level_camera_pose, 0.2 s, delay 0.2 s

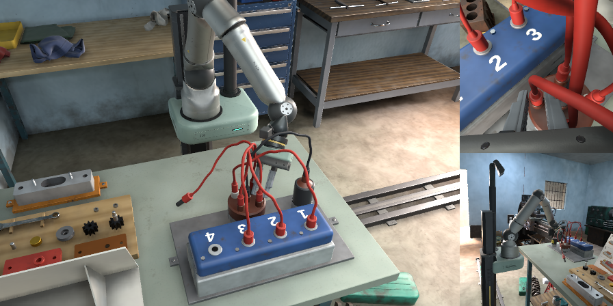R 76 682 713, -27 72 -63, -92 -1 39, 20. Base. Camera 819, 0 61 79, 100 1 0
R519670428473572437408499539020 B500500500

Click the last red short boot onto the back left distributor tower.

R519670429473572436408499539025
